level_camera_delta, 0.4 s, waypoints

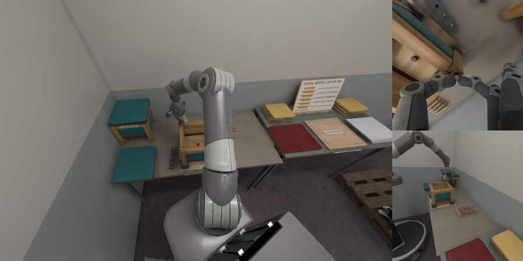R -120 721 723, 3 100 6, -72 -2 69, 2, tips 0 -15 157, 30 107 171, 0 10 160, -30 94 176. Base. Head -32 49. Camera 969, 0 75 66, 100 0 0

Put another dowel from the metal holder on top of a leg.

R499510500500500500498t500517489i500500500m500474480 B500500500 E501500
